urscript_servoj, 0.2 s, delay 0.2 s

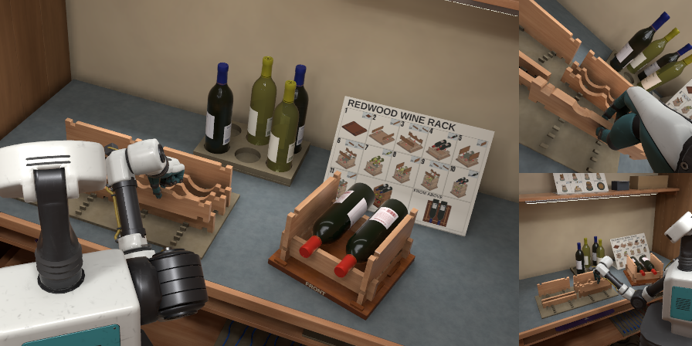R joints 38 0 92 -23 -93 29, 583 -300 130, 4 -3 -100, 79 -61 5, 2, tips 15 34 124, 16 58 126, 6 44 66, -10 40 59, -21 39 55. Torso joints 326. Base. Camera -753 40 1262, 72 -33 -61, -34 -93 10
servoj([0.6596, 0.0016, 1.6105, -0.4074, -1.6275, 0.5098])
rq_move(249)
set_thumb([0.015, 0.034, 0.124])
set_index([0.016, 0.058, 0.126])
set_middle([0.006, 0.044, 0.066])
set_ring([-0.010, 0.040, 0.059])
set_little([-0.021, 0.039, 0.055])
set_torso([0.326])
set_base([0.000, 0.000, 0.0000])

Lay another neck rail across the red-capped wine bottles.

servoj([0.9058, 0.0724, 1.5641, -0.2162, -1.7635, 0.2960])
rq_move(254)
set_thumb([0.016, 0.044, 0.121])
set_index([0.018, 0.048, 0.122])
set_ring([-0.010, 0.040, 0.058])
set_little([-0.020, 0.039, 0.055])
set_base([0.000, 0.000, -0.0001])
